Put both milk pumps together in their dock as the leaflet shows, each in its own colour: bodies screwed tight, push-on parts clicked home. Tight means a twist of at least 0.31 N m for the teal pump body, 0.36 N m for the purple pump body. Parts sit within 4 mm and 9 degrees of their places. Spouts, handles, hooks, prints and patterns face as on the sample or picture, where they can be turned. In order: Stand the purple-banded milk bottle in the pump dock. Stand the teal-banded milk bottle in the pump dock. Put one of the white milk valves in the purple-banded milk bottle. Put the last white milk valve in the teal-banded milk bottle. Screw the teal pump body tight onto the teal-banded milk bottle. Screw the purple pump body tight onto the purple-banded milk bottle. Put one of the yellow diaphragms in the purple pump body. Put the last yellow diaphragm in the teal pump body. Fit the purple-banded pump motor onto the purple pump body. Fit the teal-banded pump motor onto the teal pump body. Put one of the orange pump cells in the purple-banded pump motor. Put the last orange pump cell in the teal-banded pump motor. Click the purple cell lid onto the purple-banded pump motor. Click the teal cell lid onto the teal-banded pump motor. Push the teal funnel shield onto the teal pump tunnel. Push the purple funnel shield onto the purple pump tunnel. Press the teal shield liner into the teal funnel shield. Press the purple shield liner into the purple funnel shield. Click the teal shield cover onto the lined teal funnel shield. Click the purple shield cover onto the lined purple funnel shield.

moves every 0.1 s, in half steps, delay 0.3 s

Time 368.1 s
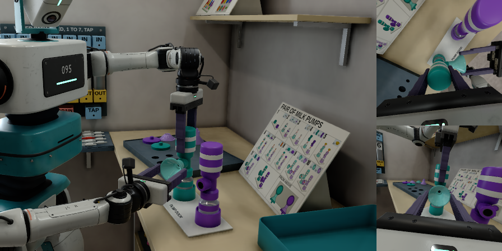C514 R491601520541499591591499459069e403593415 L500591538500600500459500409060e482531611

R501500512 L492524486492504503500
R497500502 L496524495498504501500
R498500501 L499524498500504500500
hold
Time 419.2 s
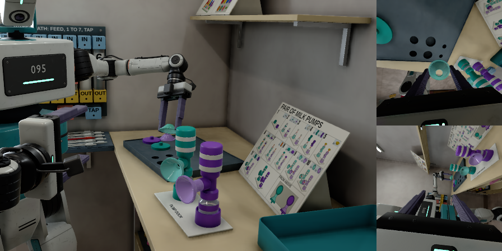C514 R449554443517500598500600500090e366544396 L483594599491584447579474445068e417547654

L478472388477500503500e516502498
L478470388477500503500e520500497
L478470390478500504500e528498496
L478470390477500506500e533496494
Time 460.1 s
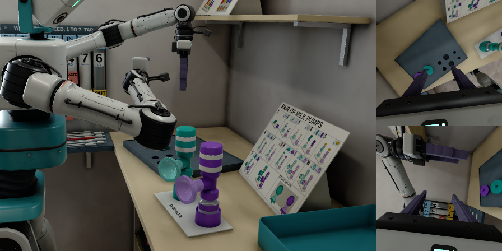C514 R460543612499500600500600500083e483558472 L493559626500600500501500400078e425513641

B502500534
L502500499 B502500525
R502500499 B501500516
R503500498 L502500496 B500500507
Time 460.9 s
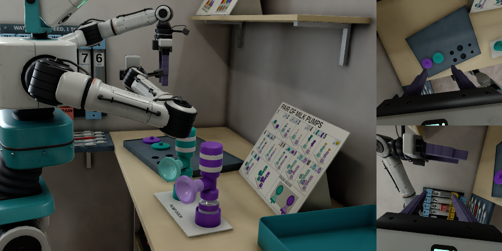C514 R445543627480500598500600500083e494558496 L475559646500600500519500402078e403513649

R512506483491504502495 L498520501500506500460
R526512465480508503500 L498544501500514500460
R536518452472510504500 L497570502500522500460
R541520445468510505500 L498590504500526500500
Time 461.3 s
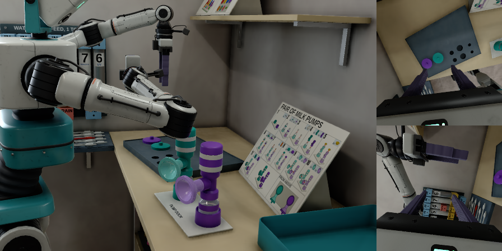C514 R446543626480501598500600499083e494558496 L475559646500600500519500402078e403513649

R543522441465512507500 L497602505500530500460
R543522438464512506500 L497606505500532500478e490546516
R543522438465512504500 L497606505500532500500e491542512
R543522438465512504500 L497604505500532500500e487544510
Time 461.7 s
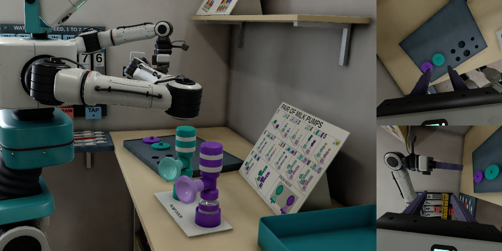C514 R454547615488521597496598478078e498543486 L475576647500600500501500400044e401521652

R542522437464512506500 L495600504500530500500
R542522437464512506500 L497592505500526500500
R541522435464512506500 L498572501499516498500
R541520435465512507500 L500548500499508498500
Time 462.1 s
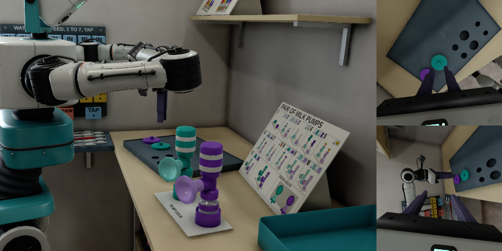C514 R464552601496545589489588455078e497525473 L474600648500600500477500403032e399531655

R541520435465512507500 L500522500
R539520434464512506500e489478483
R539520434465512504500e490480487
R541518432465512504500e493484491
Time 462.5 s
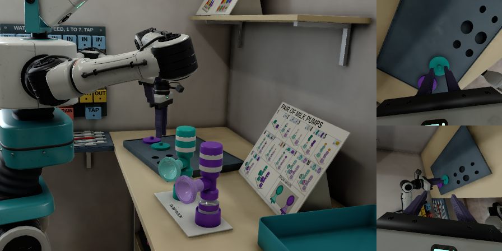C514 R473556587501567574479573435078e493517465 L473614648500600499466499406032e399539655

R541518432464512506500e495484497
R541518432464512506500e496486501
R539518434465514504500e497488502
R538516432465514504500e498488507
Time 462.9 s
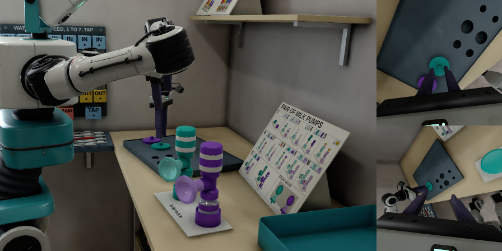C514 R482560572503584554470553420078e491513462 L473614648500600499466499406032e399539655

R540514431465512504500e499490508 L500500500
R541516432465512504500e500490510
R540516431465512504500e500490513
R538518435467512506500e501494514
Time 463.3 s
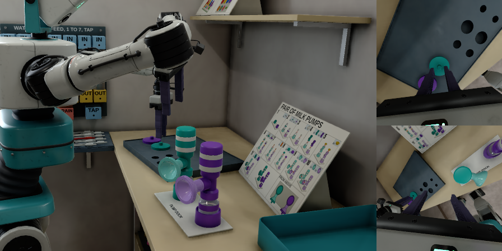C514 R490564556503595530460529413078e490511462 L473614648500600499466499406032e399539655

R529522449475510504500
R518524468483506501500
R509516483
R502506496497500500500
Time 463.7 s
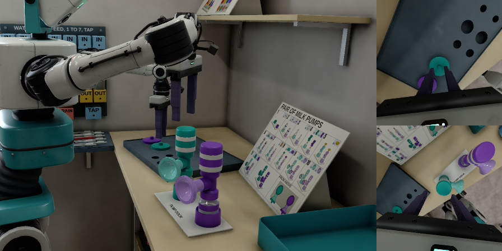C514 R498568542500600506452505413078e490509464 L473614648500600499466500406032e399540655

R500500500
hold
R501502502
R501514502
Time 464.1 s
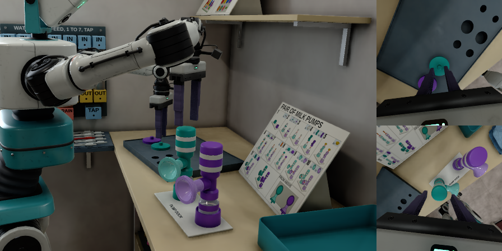C514 R500571539500600500450500413078e491510464 L473614648500600499466499406032e399540655

R500530500
R500546500
R500556500 L500504500
R500558500e504514499 L500518500
R500556500e504514499 L500534500503500500500
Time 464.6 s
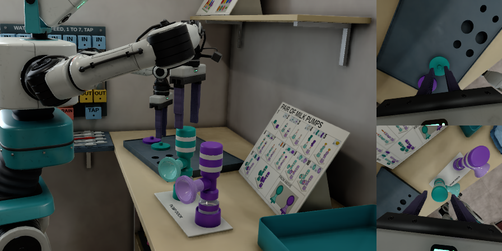C514 R500574539500600500450500413078e491511464 L473614648500600499466499406032e399540655

R500546500 L500542500
R500534500 L500538500
R500516500 L500522500
hold
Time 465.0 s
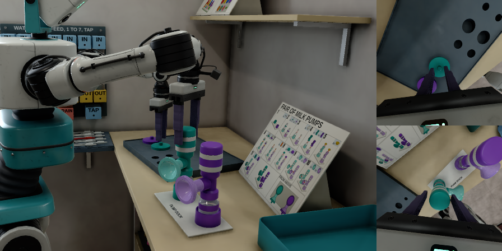C514 R500586539500600500450500413078e493515464 L473618648500600500466500406032e399541655

hold
R500500500500502500468 L500502500500502500475
hold
R500500500500500500500
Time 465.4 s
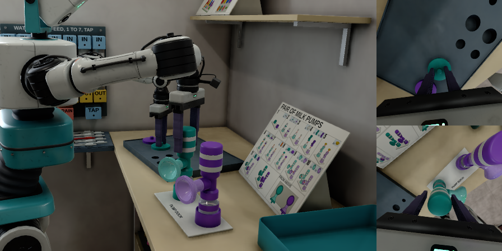C514 R500591539500600500450500413078e493517464 L473623648500600501466501406032e400543655

hold
hold
hold
hold
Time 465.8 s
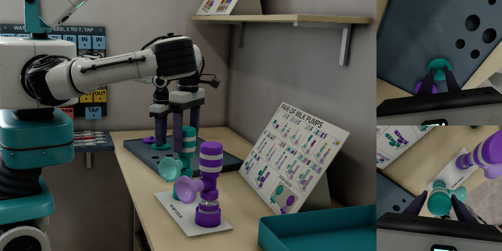C514 R500591539500600500450500414077e493517464 L473623648500600500465500406029e400543655

hold
R500500500500542500500 L500482497499498498500
R500500500500586500500 L500462490495498497500e493476508
R500500500500600500500e497488502 L504450469485498491500e483478511
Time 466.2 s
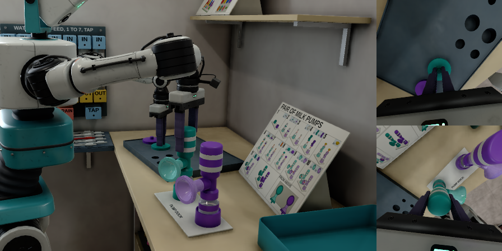C514 R500591539500600500450500414060e493517464 L473623648500600501465500406015e400544655

R500500500500600500500 L505450448476496489500
R500500500500602500500 L505466435470494485500
R500500500500602500500e498490504 L506484429468494482500
R500500500500602500500 L507492428468494482500
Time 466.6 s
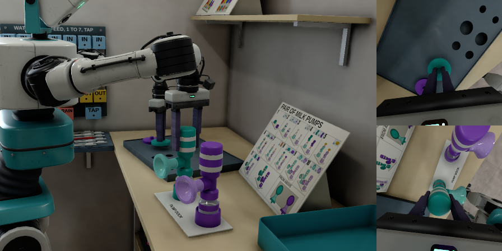C514 R500591539500600500414500449060e493516464 L474616645503600496466497406015e397540656

R498500501500602500500 L509494430468494482500
R500500500500602500500e497488502 L509494430468494482500
R500500500500594500500 L507494431466494483500
R500506500500558500500 L507492431467494480500
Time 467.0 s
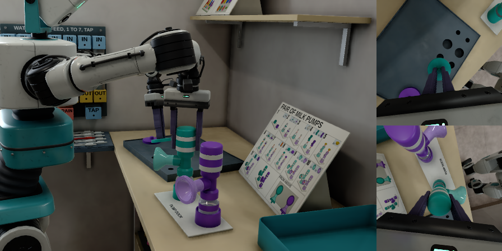C514 R500591539500600500403500524060e493514465 L475611630516595474469480407015e390543660

R501512502500520500500 L505492432467496480500
R500518500 L505492432468496482500e471528502
R502522499 L508492433468494482500
R502524499 L508492433468494482500
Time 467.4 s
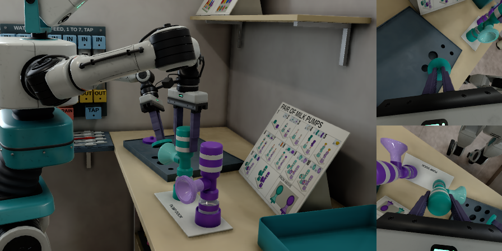C514 R500591539500600500436500577060e492513465 L477609614531583453470461413015e382550661

L508490433468494482500
L509490434468494482500
L508490435468494482500
L508490435468494482500
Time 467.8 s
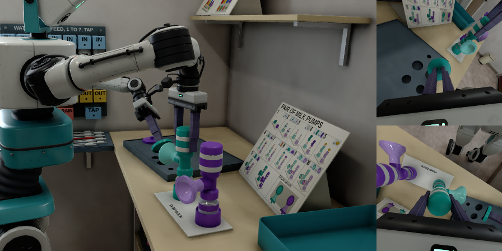C514 R500591539500600500437500578060e492513465 L477607599543564436466446423015e376558661

L508490435468494482500
L506490437468496482500
L506488437468496482500
L508488435469494483500
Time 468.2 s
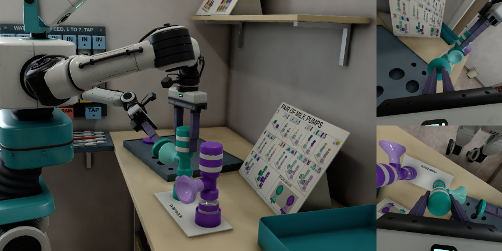C514 R500591539500600500438500578060e492513465 L479605585553540426461434436015e372569658

L511490436470494485500e492572441
L515494448477494487500e501556446
L516496462487496493500
L510498480493498498500
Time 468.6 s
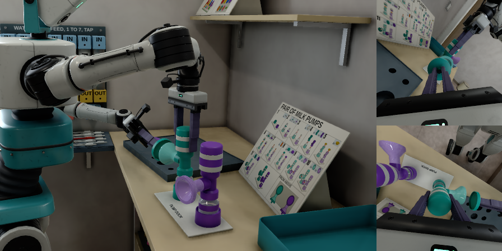C514 R500591539500600500438500578060e492513465 L480602570560514421454426452015e369585648

L505500493
hold
hold
hold
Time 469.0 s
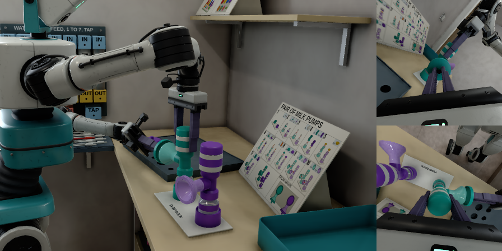C514 R500591539500600500438500578060e492513465 L482601561563500422450423459015e369594639

hold
L504502502
hold
L506502501
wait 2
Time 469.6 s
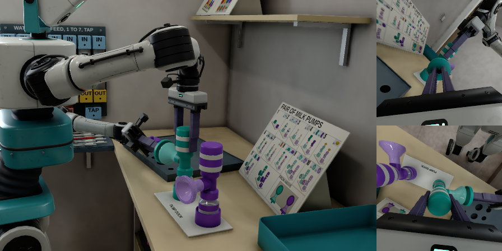C514 R500591539500600500438500578060e492513465 L482601561563500422450423459015e369594639

L501502502
L505502496
L511502489
R500524500 L516502482
R498524501501498502500 L520504480
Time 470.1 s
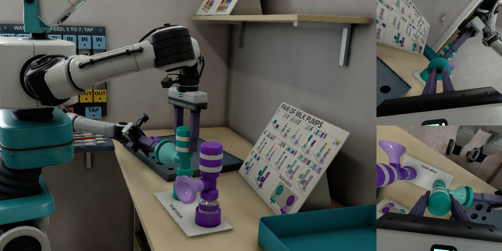C514 R500591539500600500438500578060e492513465 L482601561563500422450423459015e370594639

R495524507505498503500 L518502478
R490524513511498507500 L518502481
R484524518512498509500 L518502481
L518502481500500500500
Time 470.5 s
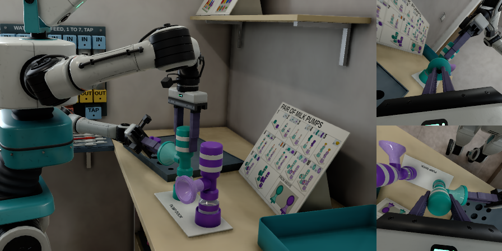C514 R500591539500600500438500578060e492513466 L485601557563500422450423460015e373595637

R488524514508496507500 L513502485
R495524507502496503500 L505502493
R498524501501496502500 L503502498
R499524498 L503502498
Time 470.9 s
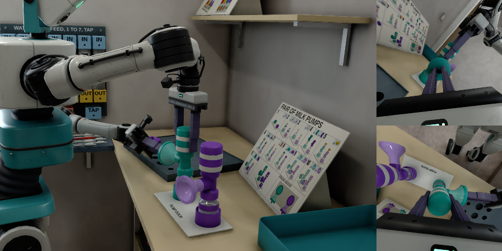C514 R500591539500600500438500579060e492513465 L486601557562500422450423460015e374595636

R499524498500498500500
R500524500500498500500
hold
hold
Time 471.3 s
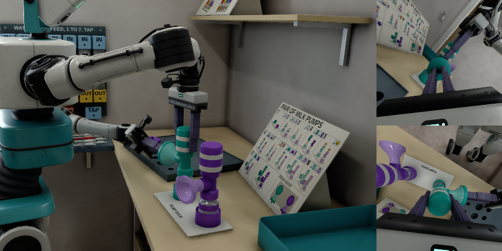C514 R500591539500600500438500578060e492513465 L485601557563500422450424460015e373596636

L502502499500500500514
hold
hold
hold
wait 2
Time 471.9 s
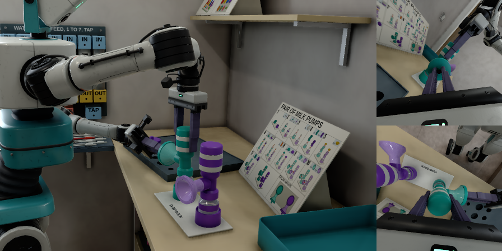C514 R500591539500600500438500578060e492513465 L485601557563500422450424460015e373596636

R500518500e500498500 L498500507
R500506500 L486500518
R499500498 L479502529
L478502530e474490518
R500500500500480500500 L483500521e483492514
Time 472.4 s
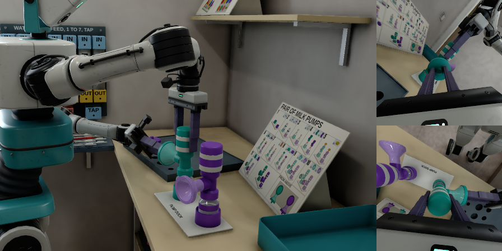C514 R500591539500600500438500578060e492512465 L485601558563500422450424460029e373595636

R500500500500444500500 L493500511
R500500500500420500500
R500500500500414500500e502506499
R500500500500416500500
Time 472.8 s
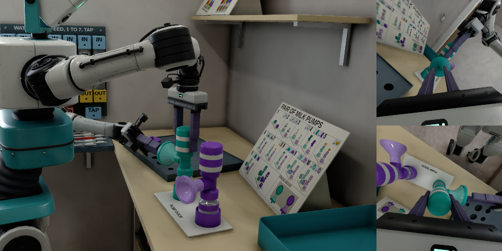C514 R500591539500600500433500574060e492513465 L481601563563500422450424460029e367594640

R499500498500416500500
R499500498500414500500e502506499
R498500501500414500500
R498500501500434500518
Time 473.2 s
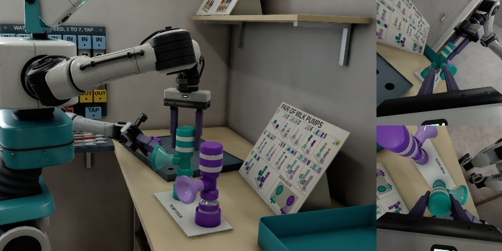C514 R500591539500600500402500521060e492514465 L481601564563500422450424460029e367594640

R500500500500468500500
hold
hold
hold
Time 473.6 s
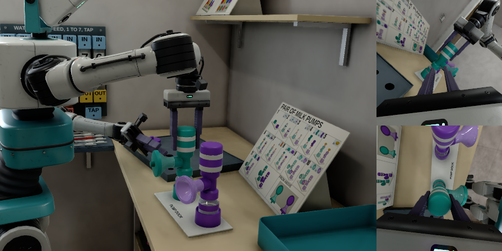C514 R500591539500600500407500462060e493516464 L481601564563500422450424460029e367594639

hold
R500490500 L499504506505504503503
R500470500 L496508518516508508500
R500446500e492474499 L494512528524512511500
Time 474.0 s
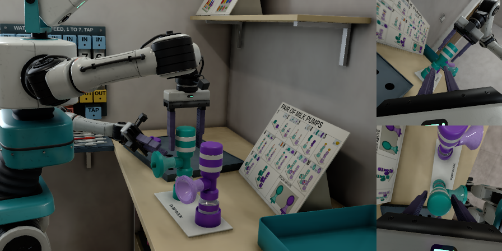C514 R500591539500600500409500459078e493516464 L481601564563500422450424460029e367594639

R500420500e488464501 L492512535528516513500
R493406498e487464500 L491514537530518515500
R483402491e485464494 L492514539530518515500
R467406480e482466486 L492514539531516514500
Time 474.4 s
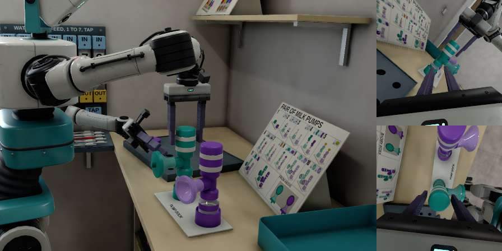C514 R500584539500600500409500459078e492514464 L480602567558511419451426454032e370587646

R450416468e479470476 L492514542532516515500
R436426461e477474470 L492514542532516515500
R431432457e475476469 L491512540531516514500
R431438457e475478471 L491512540530518515500
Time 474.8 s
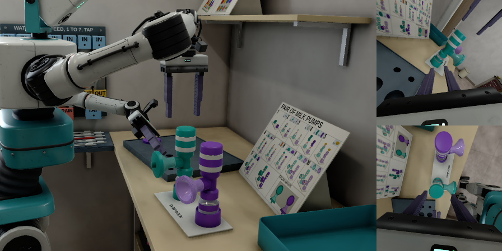C514 R496563537501600500409501459078e489506462 L478605576545536418452432444032e377573654

R434440461 L492512542530518515500
R451456470 L493510533524512511500
R477480487 L497504515512506506500
L500502503
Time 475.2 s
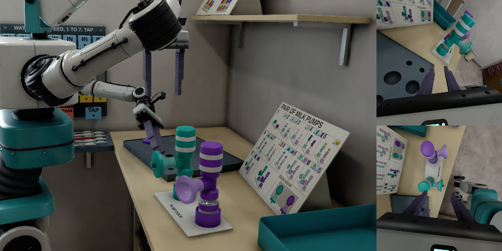C514 R481547528501600500409501459078e483500455 L476608585530558425452441435032e384563657

R501502502
R500502500
hold
hold
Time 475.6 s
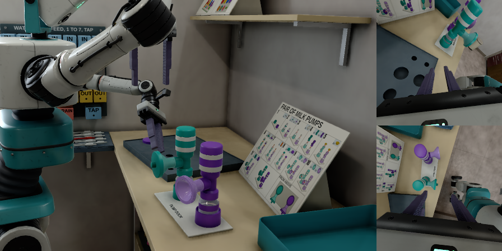C514 R475541524501600500409501459078e481498453 L476609589522568430451446432032e388559657

L498498497
hold
hold
hold
R489490493 L496506518515506506500
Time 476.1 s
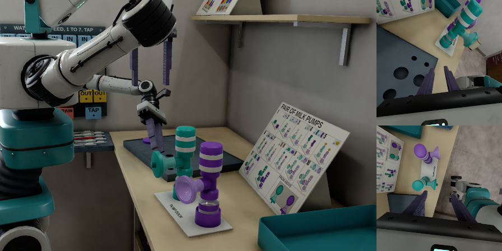C514 R475541524500600500409500459078e481498453 L475609589522568430451446432032e388559657

R479480486 L492510539527514512500
R484486490 L490510546531516514500
R495496497 L490510546531516514500
L491510547531516517500
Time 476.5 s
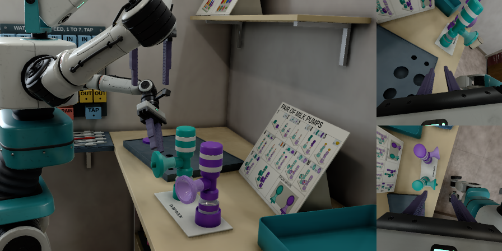C514 R474541523500600500409500459078e480498453 L475610591520571433450448431032e389557657

L493508546531516517500e542462482
L492508545531516514500e539464482
L491508547531518514500e535470480
L491508547531518514500
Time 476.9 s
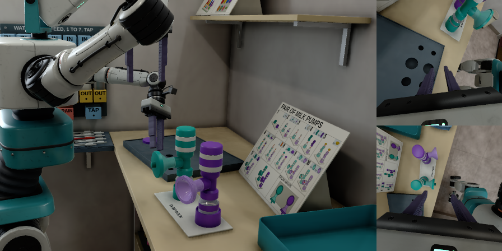C514 R472539522500600500409500459078e480498452 L473612601504586449446459426032e398550654

L491506547532516515500
L491506547532516515500
L493504549531516514500
L493504549531516514500
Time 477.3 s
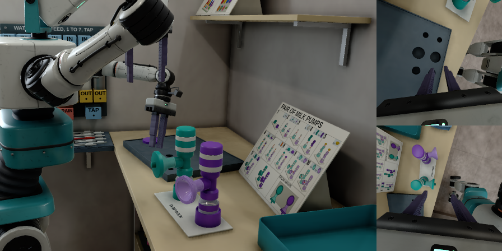C514 R472539522500600500409500459078e480498452 L471614611489595471440470426032e406543650

L493504549531516514500
L494502548530516515500
L494500548530516515500
L494502548531518514500
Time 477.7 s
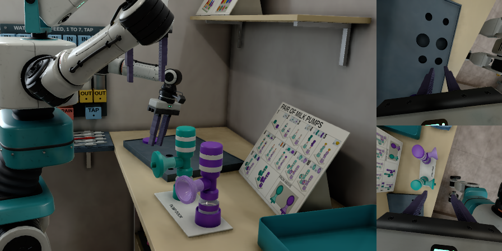C514 R472539522500600500409500459078e480497452 L469615622476597497434481427032e414540644

L494502548531518514500e523492472
L494500548531516514500e525496470
L495498549531516514500e523500472
Re499498498 L497498548531516514500
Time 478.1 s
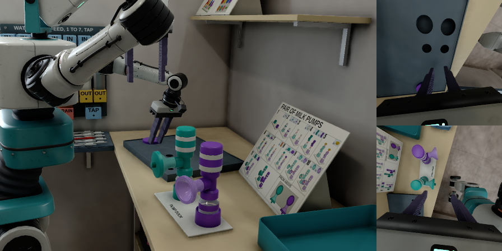C514 R472539522500600500409500459078e480497452 L468615633467592522426489433032e419538638

L496498546531516514500
L496498546531518514500
L497500548530518515500
L498498550530516515500
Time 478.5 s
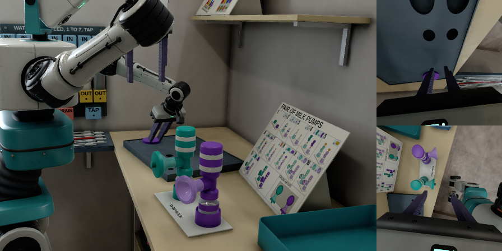C514 R472539522500600500409500459078e480498452 L467615643462580547419496441032e424538631

L494502551531516514500
L492506545524514511500
L491508537516508508500
L494504522
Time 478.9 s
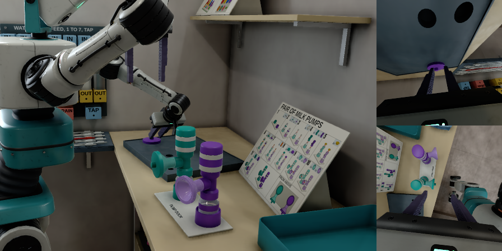C514 R472539522500600500409500459078e480497452 L466614654461562568413499451032e427541626

hold
L501500502500502500500
hold
L498502501
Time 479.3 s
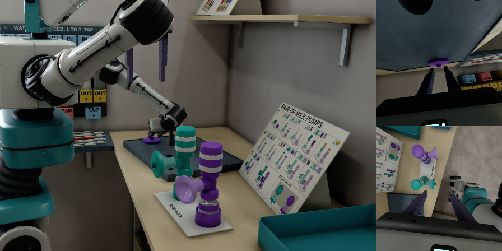C514 R472539522500600500409500459078e480497452 L465616662463550578410500457032e427544625

L493510513
L487518528
L483522534
L487520528
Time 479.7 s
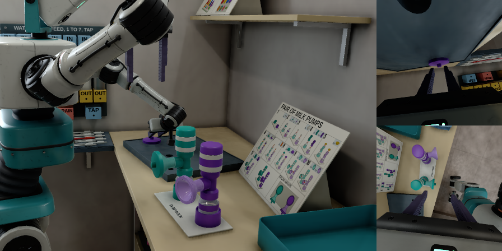C514 R472539522500600500409500459078e480497452 L465616662463550579409500458032e427544626

L492512516
hold
hold
L500502500499500498475
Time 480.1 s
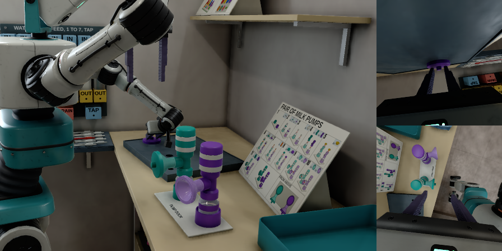C514 R472539522500600500409500459078e480497452 L462620669463550579409500458032e425546629

hold
hold
hold
hold
